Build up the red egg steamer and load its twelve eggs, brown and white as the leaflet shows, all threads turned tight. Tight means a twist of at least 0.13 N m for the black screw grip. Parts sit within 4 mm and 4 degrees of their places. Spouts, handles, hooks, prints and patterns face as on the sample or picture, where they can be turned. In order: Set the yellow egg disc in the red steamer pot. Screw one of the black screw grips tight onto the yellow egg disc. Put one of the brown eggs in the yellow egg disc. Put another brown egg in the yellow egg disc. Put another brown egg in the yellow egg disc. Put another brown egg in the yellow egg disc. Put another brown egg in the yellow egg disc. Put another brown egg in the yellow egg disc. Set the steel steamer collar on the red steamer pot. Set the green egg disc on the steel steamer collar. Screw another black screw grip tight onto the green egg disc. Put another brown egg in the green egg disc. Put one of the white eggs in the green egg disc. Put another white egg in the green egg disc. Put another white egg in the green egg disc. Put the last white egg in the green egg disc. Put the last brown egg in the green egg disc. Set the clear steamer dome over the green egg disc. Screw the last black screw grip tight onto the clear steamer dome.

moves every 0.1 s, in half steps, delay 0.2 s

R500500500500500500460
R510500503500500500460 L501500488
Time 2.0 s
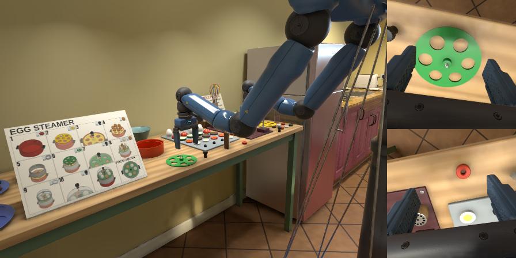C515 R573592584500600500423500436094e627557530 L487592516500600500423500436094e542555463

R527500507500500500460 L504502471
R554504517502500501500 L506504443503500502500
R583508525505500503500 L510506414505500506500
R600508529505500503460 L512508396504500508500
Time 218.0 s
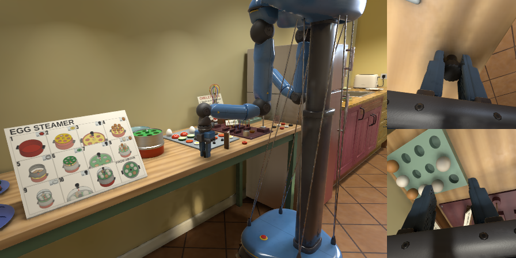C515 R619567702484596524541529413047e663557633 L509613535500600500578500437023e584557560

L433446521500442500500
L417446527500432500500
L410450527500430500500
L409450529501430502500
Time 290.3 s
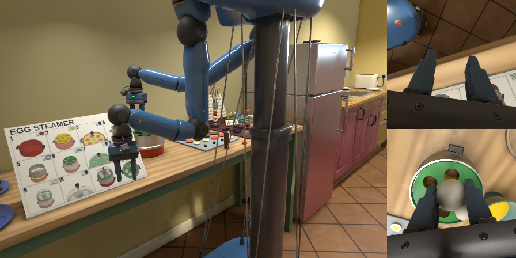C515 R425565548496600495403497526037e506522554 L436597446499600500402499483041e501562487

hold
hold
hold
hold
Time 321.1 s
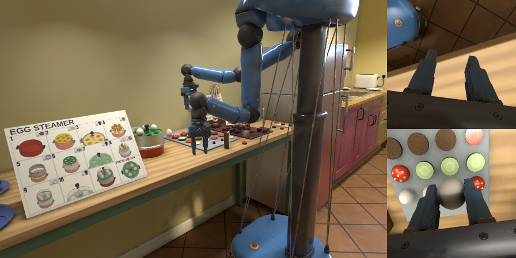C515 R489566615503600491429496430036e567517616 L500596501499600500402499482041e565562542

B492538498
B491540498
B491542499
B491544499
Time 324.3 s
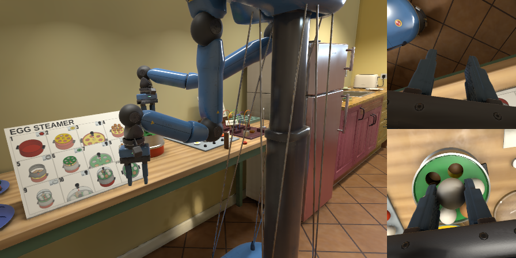C515 R439566551503600491427496432036e516516550 L448597437499600500401499484041e513562476

R499550499
R501554501
R501546501
R501534501
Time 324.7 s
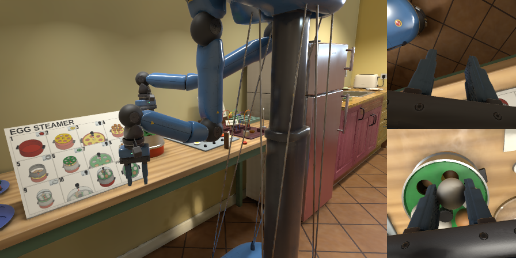C515 R437573548503600491427496432036e516515549 L448597436499600500401499484041e513562476

R500524500501500501500
R500518500501500501510
R501508499500500500506
hold
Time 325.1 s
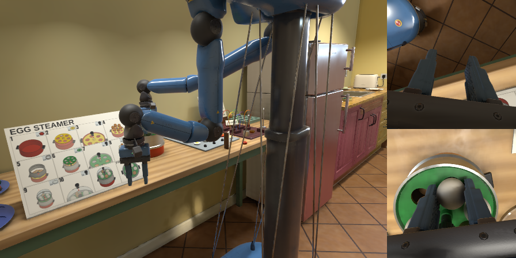C515 R438583549503600491427496432036e515514549 L448597437499600500401499484041e513562477

hold
hold
R500500500
hold
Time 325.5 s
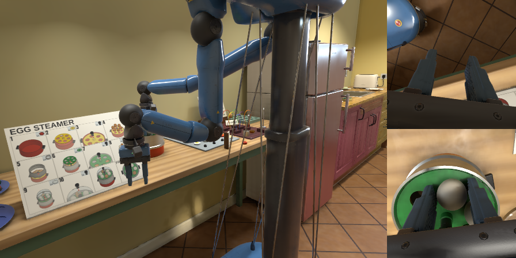C515 R438585549503600491427496432042e515514549 L448597437499600500401499484041e513562476

hold
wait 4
R499498499
hold
hold
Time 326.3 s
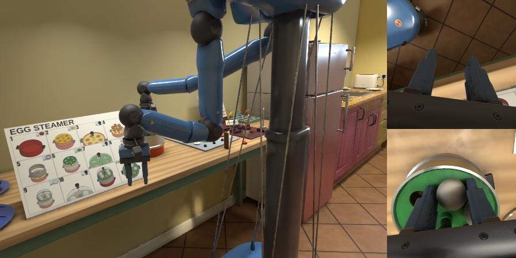C515 R438585549503600491427496432042e515514549 L448597437499600500401499484041e513562476

hold
R501492501
R501482501
R499470501501500504500
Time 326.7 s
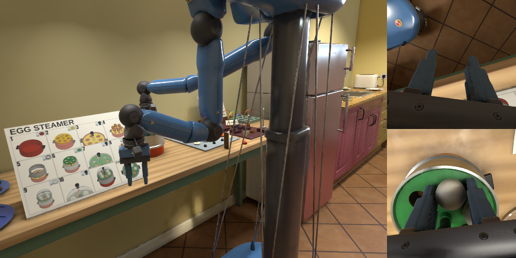C515 R437584548502600491427496432042e515514549 L448597437499600500401499484041e513562476

R499458501504500507500
R500452500505500509500
R500456500505500509504
R500474500
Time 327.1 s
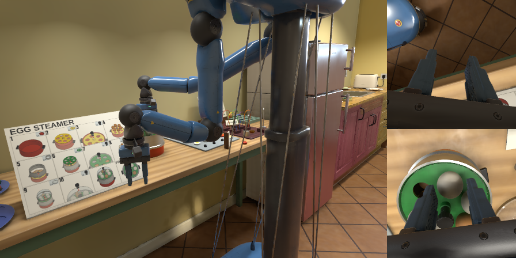C515 R437578549499600493427494432042e517518549 L448597437499600500401499484041e513562476

R499492499501500501500
hold
hold
hold
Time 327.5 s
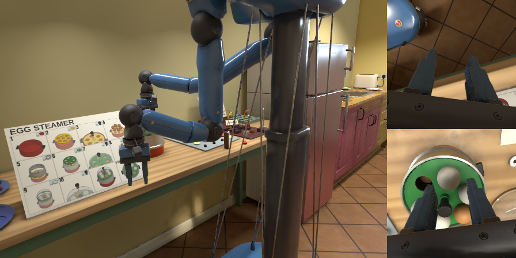C515 R437572549495600495427493432045e519521548 L448597437499600500401499484041e513562476

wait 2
B501497500
B503490500
B505479501
B508468501
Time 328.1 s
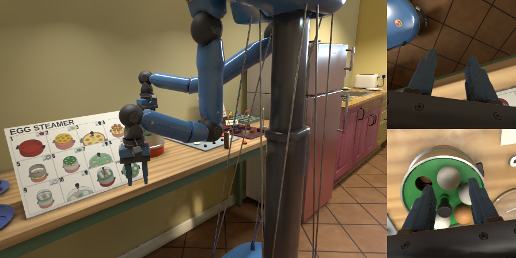C515 R437572549495600495427493432046e520521548 L448597437499600500401499484041e513562477

B511459501
B513451501
B515445501
B516441501
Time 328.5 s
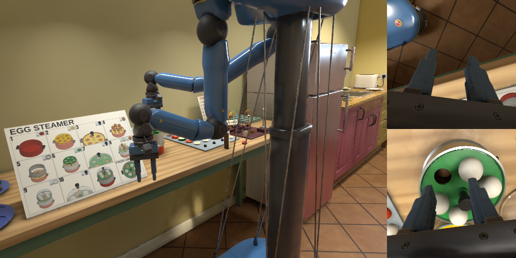C515 R443572556496600496428494431046e527521559 L454597444500600501401500484041e521562487

B516439502
R500500500 B516439502
B516441501
B515444501
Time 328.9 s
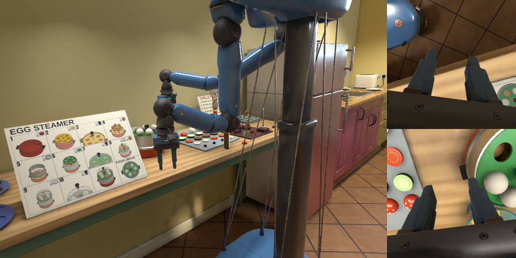C515 R460572581495600495428493431046e543521581 L472597469499600500401499484041e537562509

B513450501
B511457501
B509465501
B507475501
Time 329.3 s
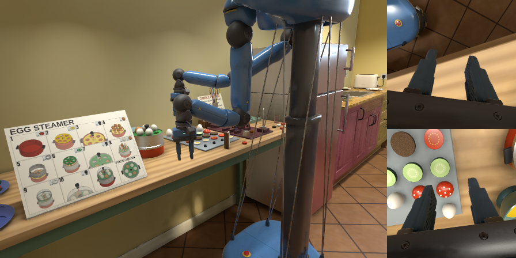C515 R476572603495600495428493431046e558521602 L488596490499600500401499483041e552562530

B504485500
hold
hold
R514498501 B500500500
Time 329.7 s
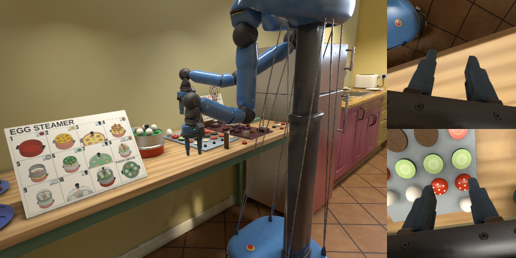C515 R483572613495600495428493431046e565521612 L495596501499600500401499483041e559562541

R536498511
R567496529
R591492540
R599494541501498507500
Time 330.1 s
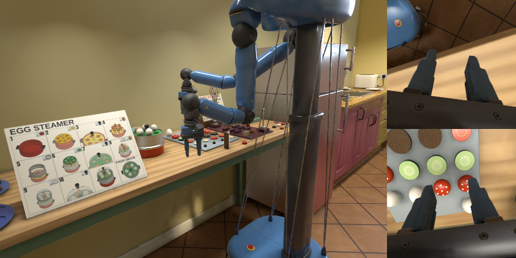C515 R486572613495600495428493431046e568526613 L494597499500600500401500483041e559562541

R599494538502498514500
R600494535503498521500
R597494538504500523500
R596492544506500519500
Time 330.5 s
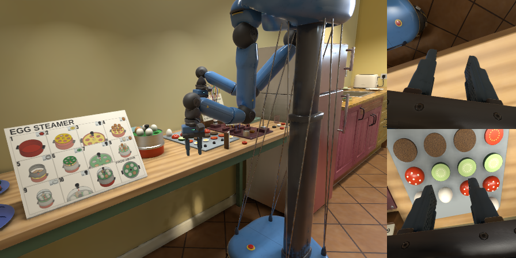C515 R507570622489599496429489430046e587544616 L495596501499600500401499483041e560562541

R594492551506498516500
R591494559507500515500
R586494568509500511500
R578496578510500505500
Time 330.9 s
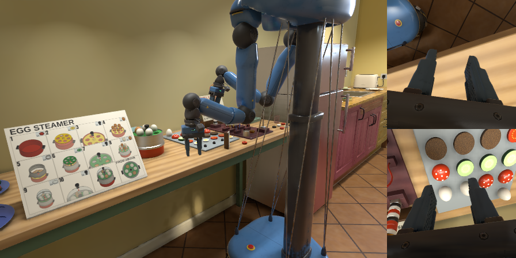C515 R529568631473596499432480429046e609556617 L495597500499600500401499483041e559562541

R571500584511500501500
R562502592511500498500
R556504597510502496500
R552506603509502495500
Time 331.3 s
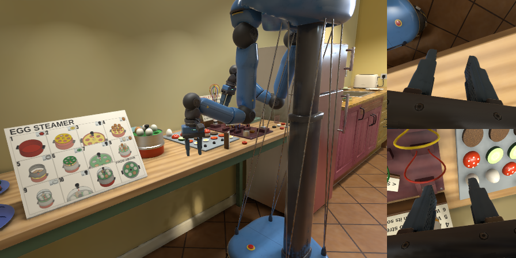C515 R547568648467594506433482428046e624560618 L495597500499600500401499483041e559562541

R551506604509500492500
R550506603508500491500
R548506604506502492500
R541506608505502490500
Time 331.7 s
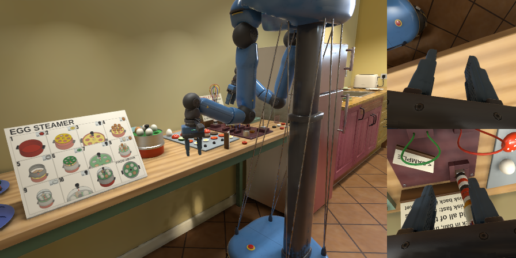C515 R557568667470595512433487427046e626560622 L495597500499600500401499483041e559562541

R532504610502500490500
R522504611498500489500
R512506611495500488500
R504504611491500487500
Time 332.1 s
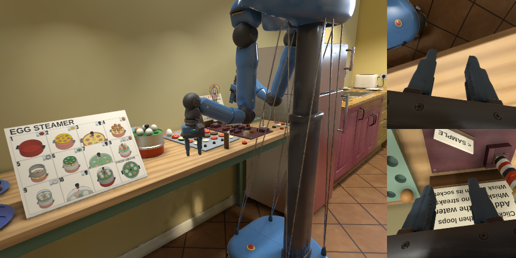C515 R568570693477596515432495427046e623558632 L495597500499600500401499483041e559562541

R499504609485500486500
R500504601481498485500
R501506592478498484500
R500524582484500488500
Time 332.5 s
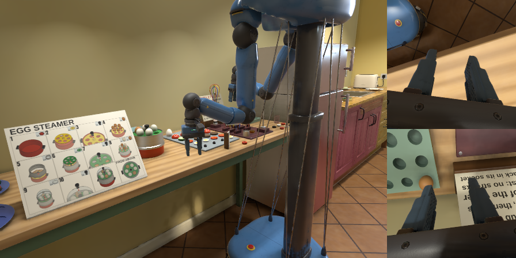C515 R570571717487599506431496427046e615548652 L495597500499600500401499483041e559562541

R501552574
R501578552
R501594526501498502500
R499584508
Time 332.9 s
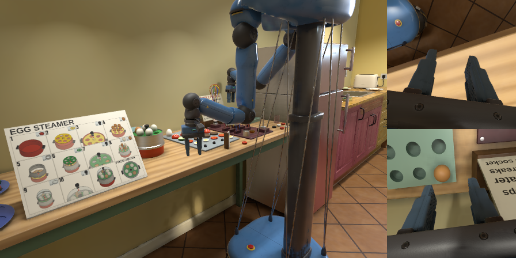C515 R570578735496600494431493428046e609533669 L495597500499600500401499483041e559562541

R498560501
R498532501
R500512500
hold
